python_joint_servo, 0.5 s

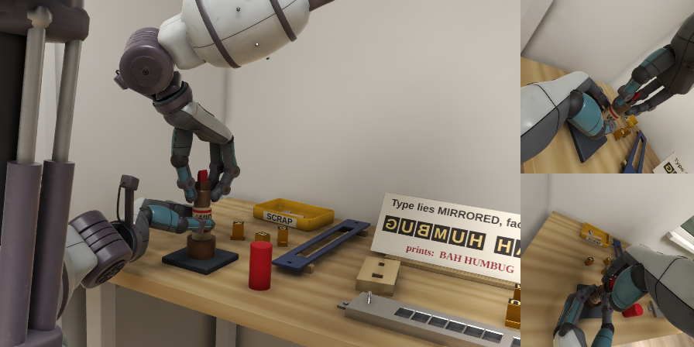R joints 97 -1 -119 104 57 -89 141, 517 180 130, 0 1 -100, 88 -47 -1, 20, tips 20 39 152, 33 79 154, 8 78 154. L joints -20 0 -1 116 -41 -10 125, 510 182 76, 83 -53 -17, -53 -85 1, 27, tips 22 -34 153, 30 -81 156, 6 -81 155. Torso joints 568. Base. Camera -330 -309 366, 90 40 -20, 41 -91 5
right.servo_j([1.693, -0.022, -2.072, 1.808, 1.002, -1.562, 2.467])
right.gripper.move(0.020)
right.move_thumb(0.020, 0.039, 0.152)
right.move_index(0.033, 0.079, 0.154)
right.move_middle(0.008, 0.078, 0.154)
left.servo_j([-0.348, -0.001, -0.022, 2.026, -0.712, -0.170, 2.184])
left.gripper.move(0.027)
left.move_thumb(0.022, -0.034, 0.153)
left.move_index(0.030, -0.081, 0.156)
left.move_middle(0.006, -0.081, 0.155)
torso.move(0.568)
base.move(0.000, 0.000, 0.000)

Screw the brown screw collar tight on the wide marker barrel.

right.servo_j([1.512, -0.047, -1.884, 1.629, 1.120, -1.875, 2.744])
right.gripper.move(0.026)
right.move_thumb(0.021, 0.034, 0.152)
right.move_index(0.033, 0.083, 0.154)
right.move_middle(0.008, 0.082, 0.153)
left.servo_j([-0.349, -0.003, -0.022, 2.026, -0.715, -0.167, 2.183])
left.gripper.move(0.012)
left.move_thumb(0.023, -0.057, 0.146)
left.move_index(0.030, -0.061, 0.149)
left.move_middle(0.006, -0.071, 0.151)
